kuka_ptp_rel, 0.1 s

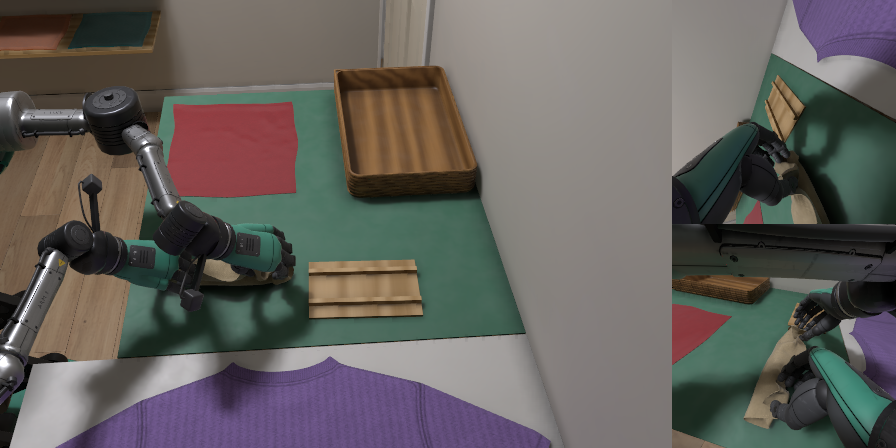R joints 112 55 -86 136 56 -65 103, 488 -18 46, 2 50 -86, 100 -5 -1, 28, tips 15 25 124, 21 69 126, 4 68 125, -13 69 121, -27 70 109. L joints 116 -2 -90 68 50 -99 52, 648 -34 44, 1 49 -87, -100 4 1, 28, tips 15 -25 124, 21 -69 125, 4 -68 125, -13 -68 122, -28 -70 110. Torso joints 89. Base. Camera 734 -894 937, 3 74 -68, 100 -5 0

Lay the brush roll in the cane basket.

R: PTP_REL {A1 0.10, A2 0.41, A3 0.19, A4 0.30, A5 0.33, A6 -0.04, A7 -0.18}
R: GRIP(28.6)
L: PTP_REL {A1 0.07, A2 -0.57, A3 0.08, A4 -0.88, A5 0.00, A6 0.13, A7 -0.31}
L: GRIP(28.5)
